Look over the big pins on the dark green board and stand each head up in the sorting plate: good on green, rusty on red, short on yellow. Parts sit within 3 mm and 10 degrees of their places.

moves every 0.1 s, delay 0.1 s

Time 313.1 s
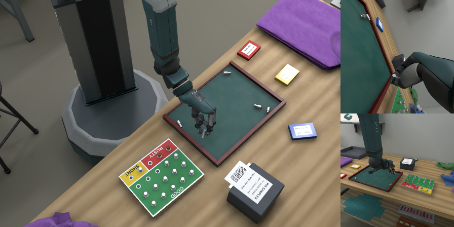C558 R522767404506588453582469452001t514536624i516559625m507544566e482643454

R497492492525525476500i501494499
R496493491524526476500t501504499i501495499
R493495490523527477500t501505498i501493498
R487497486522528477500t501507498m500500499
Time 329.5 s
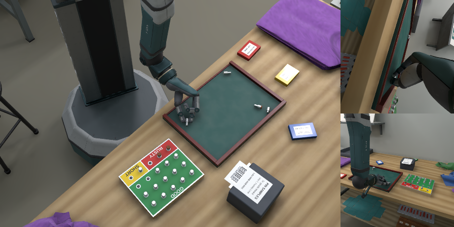C558 R510779422501558419600496499001t514535625i516558627m506544575e486658456

Rt502510496i502488495m500500497
R499502500t502512497i502487496m500500497
Rt502511497m500500497
Rm500500497
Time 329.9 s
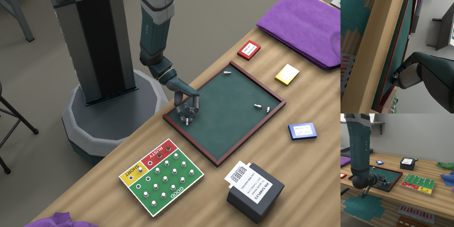C558 R510779422501558419600496499000t514536624i516557626m506544572e486658456

Rm500500497
hold
Rm500500497
R499501500
R499498500
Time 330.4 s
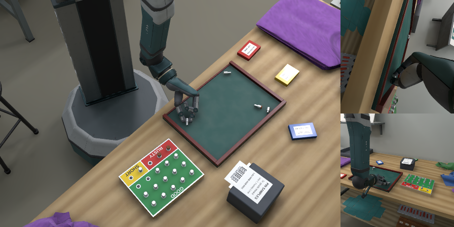C558 R510779422501558419600496499000t514536624i516557626m506544568e486658456

R500494499m500500497
R500487499502501499500t502509497i502490496
R500483499504503496500t501506498i501493498m500500497
R501481498512509490500t501505498i501495498m500500499
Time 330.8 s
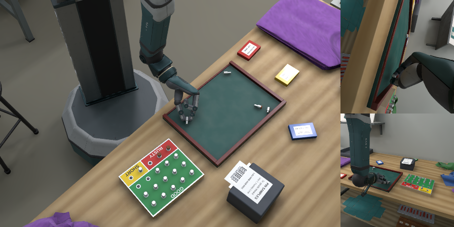C558 R510776422501560420600495497001t515535625i516557626m506544565e486655456

R502481496519515484500m500500501
R502482494524520479500m500500502
R501485493526522477500m500500502
R500487492526523477500
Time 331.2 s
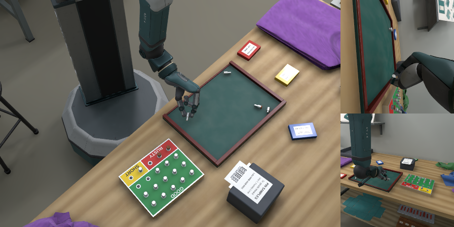C558 R510769421502579439593476472001t515535624i516557626m507544565e484645455

R499488491525524477500
R498490492525524477500
R496492492524525477500i501494498
R495494491524525477500
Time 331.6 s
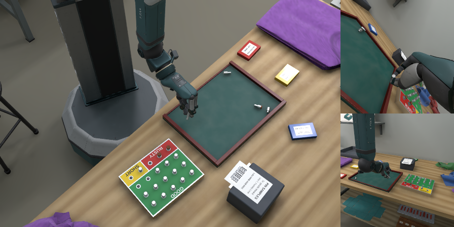C558 R510765419515593468567466434001t515535624i516557626m507544566e480637453

R494495489523526477500
R491496483522527478500t500506499
R486498476520529478500
R480500464518530479500
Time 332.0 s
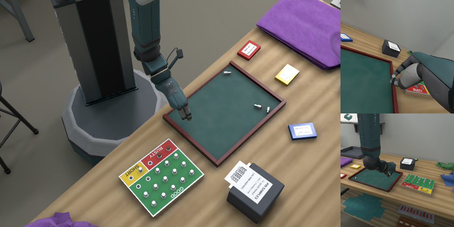C558 R509763414537592488527477406001t514534624i516557626m507544566e476634451

R474502454516530481500t501507498i501494498
R467503445512527485500t501508497i501492498m500500499
R461504441507523490500t501509497m500500498
R457504439503518495500t501510497i501490497m500501498
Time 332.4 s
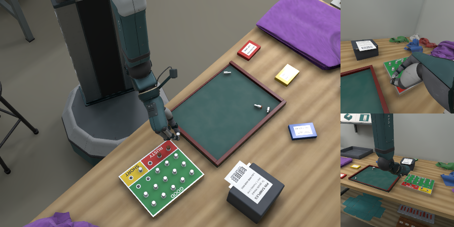C558 R499764395555583488484496401001t514535624i516557626m507544566e467636445

R455506441501514499500t501511497i501489496m500501498
R456509448500511501500t502511497i502488496
R461512458499509501500m500500499
R475513475i502489496
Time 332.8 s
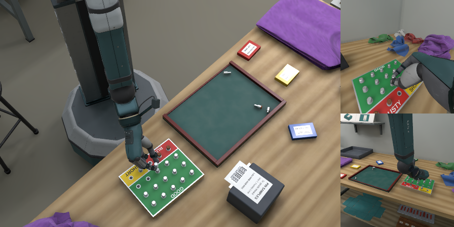C558 R483767373554581479466499406001t514535624i516557626m507545564e454642438

R488511491
R496506499
Rt501508498i501492498
Rt501505499i501495499m500500501
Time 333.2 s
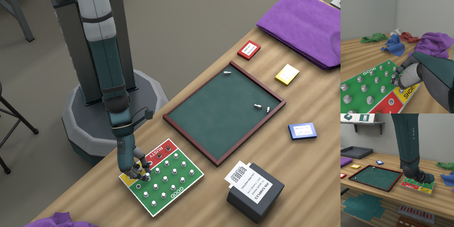C558 R478770369553582477463498407001t514535624i516557626m507545563e450647437

R499501500m500499502
hold
R500504500t501506498m500499502
R500508500
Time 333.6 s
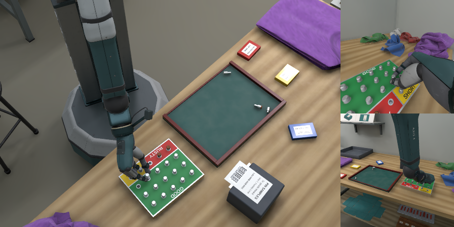C558 R478771368553582477463498407001t514535625i517557626m507544565e450647437

R500507501
hold
hold
hold
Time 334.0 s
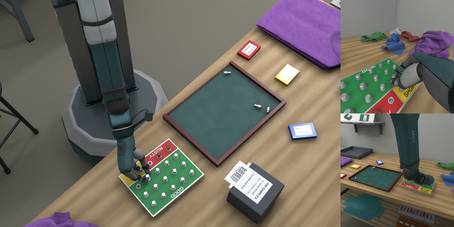C558 R478773369553582477463498407001t514535624i516558626m507544566e450650437

hold
R500502499
R500503500
R500503500
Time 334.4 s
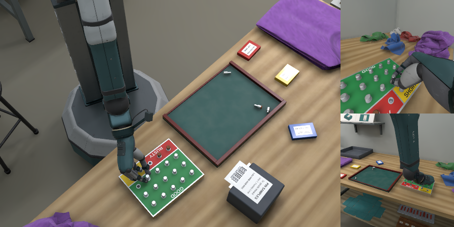C558 R478773368553582477463498407001t515535624i516557626m507544566e450650437

R500503500
hold
hold
hold
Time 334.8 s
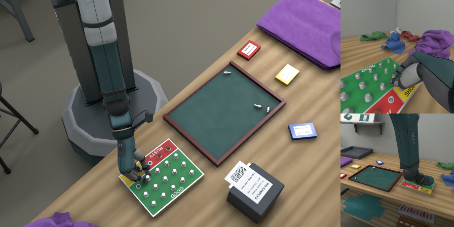C558 R478774368553582477463498407001t515535624i516557626m507544566e450651436

Rt501503499i500497499
R500501500t501500500i500499500
Rt500498500i500502500
Rt500496500i500504500
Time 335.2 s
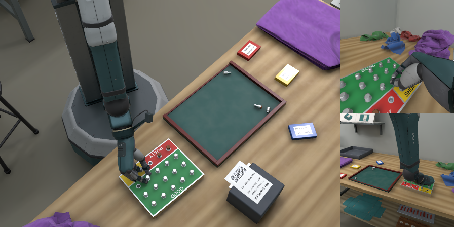C558 R478774368553582477463498407002t515534624i516558627m507544566e450651436

Rt499494500i499507499m500500502
Rt500493500m500501503
Rt499494500i499503499m500501504
R499499500t500494500m500501504
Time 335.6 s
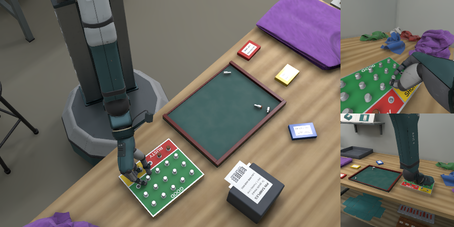C558 R478774368553582477463498407009t515530624i516564626m507544568e450651436

R499493500m500500502
R503485501500499501500t500498500m500500502
R521479504501492505500t500503500m499500502
R541478507501485509500t500504500
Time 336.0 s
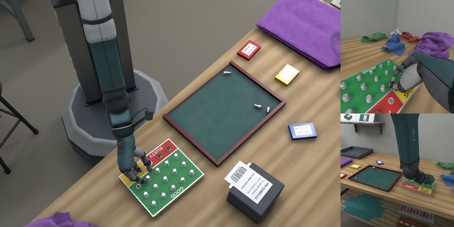C558 R479771369553582478464498407015t515525624i515565625m507544571e450648437

R557483513501479513500m500500502
R565488517501475515500
R568492522501473516500m500499501
R568494525501472516500m500499501
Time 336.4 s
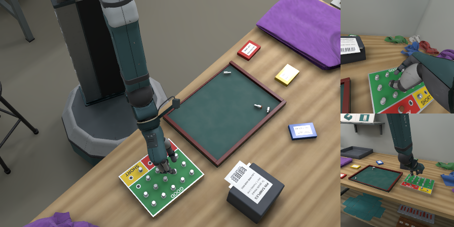C558 R501765375540591494495495400011t515529624i515565625m506544574e461641441

R567497529500472516500
R566497531499472515500
R565499535499472514500
R564500537499472513500
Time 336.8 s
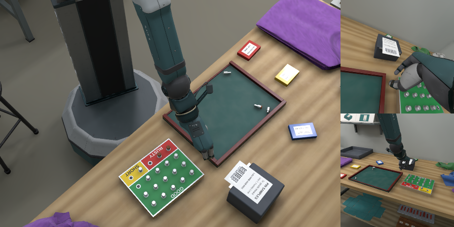C558 R527764387519598505535498406011t515529624i515565625m506543574e474640448

R562501541498472513500
R560502543497471513500
R557503546497471512500
R555505549497472512500
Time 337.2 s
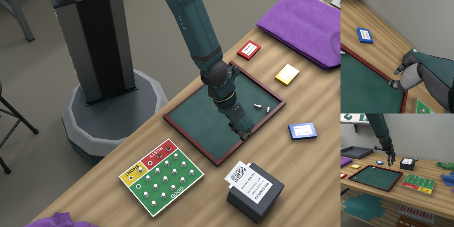C558 R550765403497600505569506428010t515529624i515565625m506543574e487643458

R553507551497472511500
R550509552497472511500
R543513549497475509500
R533516541497479507500
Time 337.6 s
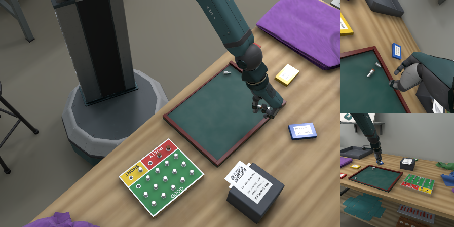C558 R568767420482598498588515456010t515529624i515565625m506543574e497652469

R519515525498487504500
R508510511
R502504503
hold
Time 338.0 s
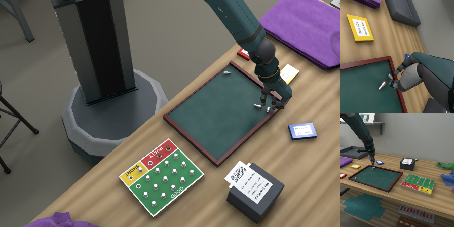C558 R577773431477597491594520474010t515529624i515565625m506543574e501662475

hold
R500500500
R499500500500501500500
R496501501502504500500
R494502501503507499500
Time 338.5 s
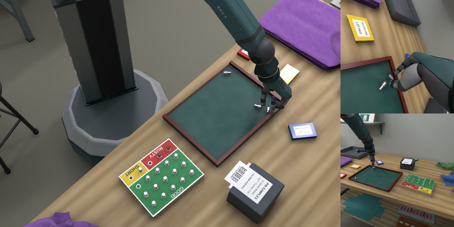C558 R577773431477597491594520474010t515529624i515565625m506543574e501662475

R494503501503506499500
R497503500
R499503500
R500503500
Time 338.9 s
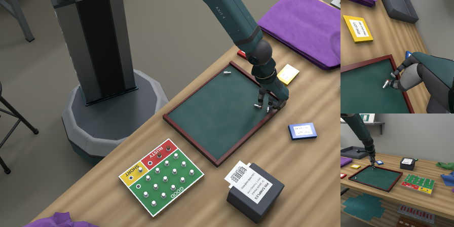C558 R575774432477597496592520468010t515529624i515565625m506543574e501661475

R498502501
R495500502500500500500
R493499502
R493500502
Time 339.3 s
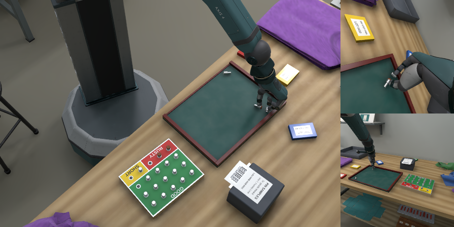C558 R574775432477597496592520468010t515529624i515565625m506543574e501660475

R494500502
R494500502
R496497501
R499495500
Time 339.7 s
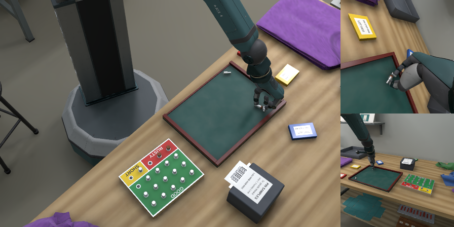C558 R572775433477597496592520467010t515529624i515565625m506543574e501657474

hold
hold
R500499500
hold
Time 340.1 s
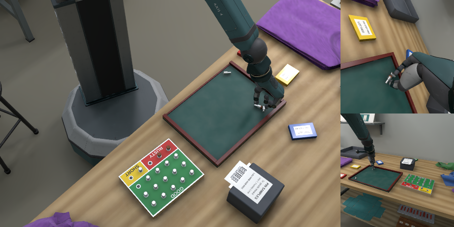C558 R572774433477597496592520467010t515529624i515565625m506543574e501656474

hold
R495501491499500500500
R491502483499501500500
R492504485
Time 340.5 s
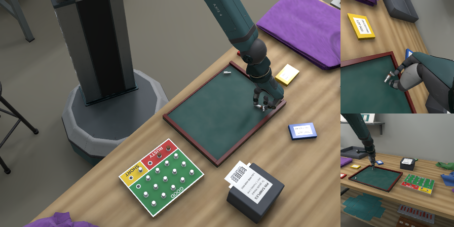C558 R571774431477597495592520467010t515529624i515565625m506543574e501656474

R496506493
R500506499
R501505501
R501503503500499500500
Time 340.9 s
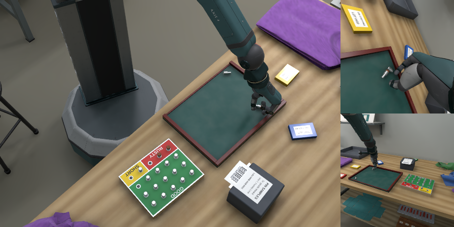C558 R569775428477597495592520466010t515529624i515565625m506543574e499658472

R501502506
R502500508500498500500
R502500509
R502500508500498500500
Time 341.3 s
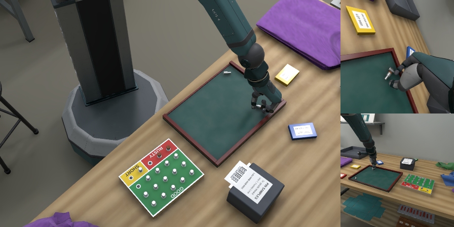C558 R570776431477597495593520468010t515529624i515565625m506543574e500659473

R502499508
R502493505
R501489501
R500491499
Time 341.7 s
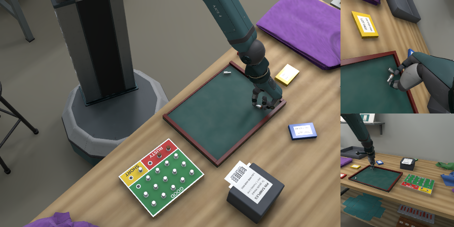C558 R571775433477597494593520469010t515529624i515565625m506543574e501657474

hold
hold
hold
R503499503500505495500
R506498506500509489500
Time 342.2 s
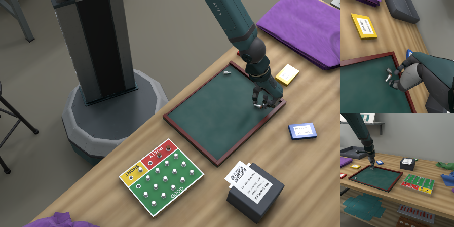C558 R571773433477597494593520469010t515529624i515565625m506543574e501655474

R508500508500512485500
R508504508501512484500
R505508506501508489500
R502510503
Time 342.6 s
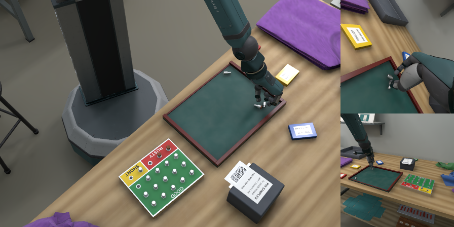C558 R574774436494600497590504456010t515529624i515565625m506543574e501652475

R501509500
R500507500
R499504500
hold
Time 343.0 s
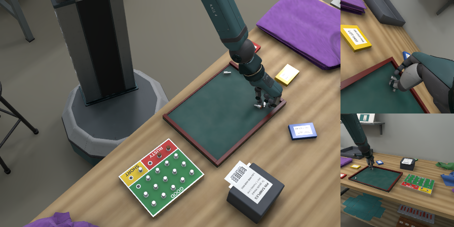C558 R575777436498600497588501453010t515529624i515565625m506543574e502655476

hold
hold
Rt500504500i500496500
hold
Ri500495500
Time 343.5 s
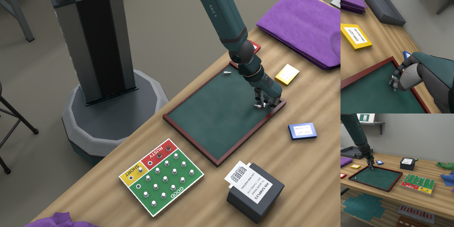C558 R575778436498600497588501453008t515530624i515563625m506543574e502656476

Rt500503500i501495500
Rt500503500i501495500
Rt500503500i501495500
Rt500499500i500499500
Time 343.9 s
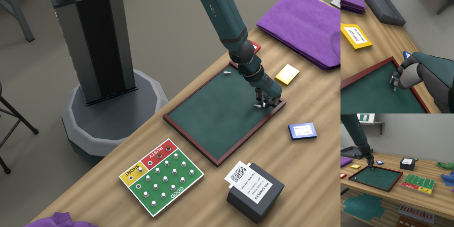C558 R575778436498600497588501453002t515533624i516558626m506543574e502656476

R500500500t500499500m500500499
R501501501497496501500
R501501503493489503500t500502500i500498499m500500498
R501501506486480504500
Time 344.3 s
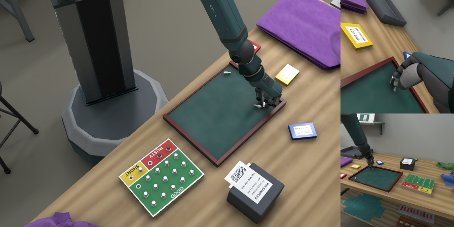C558 R575778436497600495590500457003t515532624i516557626m506543574e502656476

R501501508480472505500
R501502509475468505500
R500503509472468503500
R498504509470470500500
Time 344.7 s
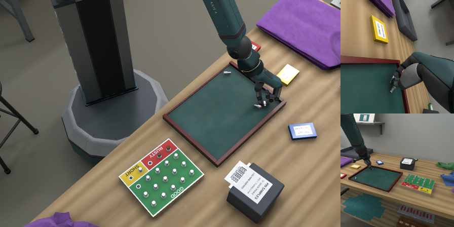C558 R576778438499593465600499494002t515533625i516557625m506543572e503655478

R497505507468473496500
R496505505470478494500
R496504503476485494500
R498503502485492496500
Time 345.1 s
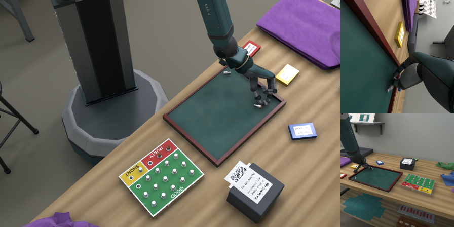C558 R575778440521570432596500529002t515533625i516557625m506543572e504658481

R499502501493497498500
R500500500498499499500
hold
hold
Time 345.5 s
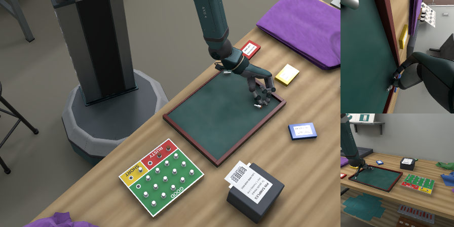C558 R575778440526563427594500534003t515533625i516557625m506543572e504661481

R499502500500501497500t500501500i500499500
R499503500500501496500t499500500i500499500
R499503500500501497500t500498500i500502500
Rt501497500i500503500
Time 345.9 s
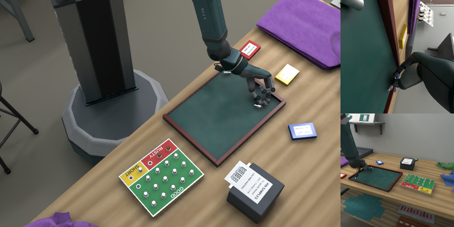C558 R575779440528562426594497533003t514533625i516557626m506543572e504662481

R500502500
hold
hold
Rt502504500i500499501m500500502
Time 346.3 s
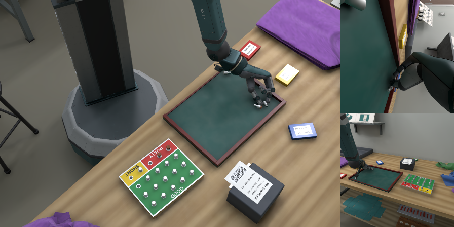C558 R575779440528562426594496533005t514531624i516558625m506543572e504663481

Rt501506500i500497501
Ri500496500
Rt501502499i500498499
Rt502506498i501494497m500500499
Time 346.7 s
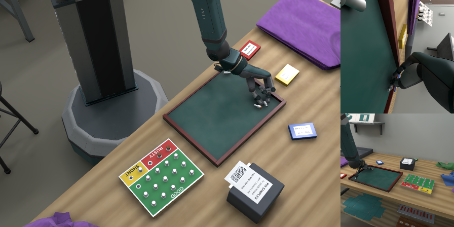C558 R575779440528562426594496533002t514533625i516557626m506543574e504663481

Rt502510497i502490496m500500497
Rt502511497i502489496
Rm500500497
Rm500500497
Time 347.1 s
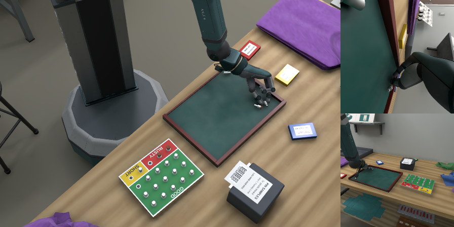C558 R575779440528562426594496533000t514535624i516557625m506544572e504663481

Rm500500497
hold
Rm500500497
R499499500
R499495500
